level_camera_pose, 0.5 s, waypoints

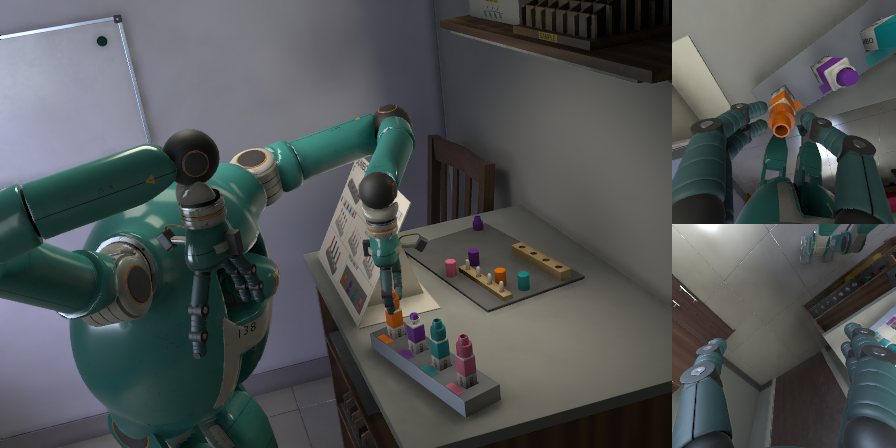R -223 486 920, 0 100 0, 38 0 93, 126, tips 0 -75 146, 12 74 147, -12 74 147. L 9 715 1341, 0 100 0, -14 0 -99, 36, tips 0 27 146, 12 -26 146, -12 -26 146. Base. Camera 832, -5 37 93, 99 14 0
R444622480500600500538500593126t500500500i500500500m500500500 L502679585500600500486500401036t500500500i500500500m500500500 B500500500

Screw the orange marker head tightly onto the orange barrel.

L503679585499600500582501443036
